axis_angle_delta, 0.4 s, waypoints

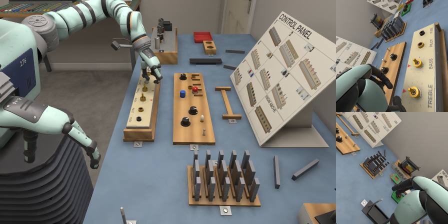R 397 -331 196, -1 0 -100, 100 0 -1, 81, tips 13 -10 103, 18 89 104, 3 90 105. L 494 141 66, 0 0 -100, -75 67 0, 11, tips 16 -23 90, 14 -57 92, 6 -37 54. Base. Camera 563 -573 457, -2 81 -59, 100 1 -1

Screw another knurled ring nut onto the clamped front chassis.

right position: 0.1 0.0 0.0
left position: 9.7 4.9 -0.2; rotation: 0.01 0.00 1.00 28.7; gripper: 1.8; thumb: -0.2 0.5 0.0; index: -0.1 -0.3 0.0; middle: 0.0 0.1 0.7
base: 0.0 0.0 0.0
